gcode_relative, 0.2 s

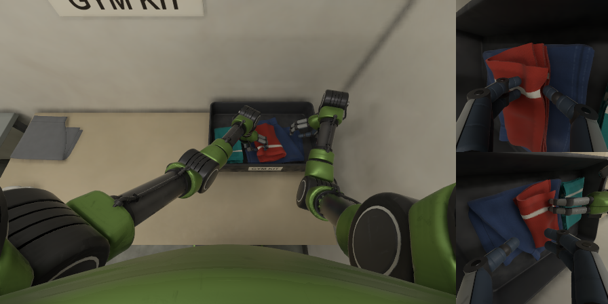R 563 -319 152, 6 53 -85, 9 84 53, 40, tips 0 -29 145, 12 28 147, -12 28 147. L 537 -162 55, -12 -59 -80, -3 81 -59, 34, tips 0 26 145, 12 -25 147, -12 -25 147. Base. Head 0 64. Camera 97 -2 918, 44 0 -90, 0 -100 0

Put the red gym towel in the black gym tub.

T2 G91 G1 X-1.8 Y-0.9 Z3.2 A0.0 B0.0 C0.0 S34.3
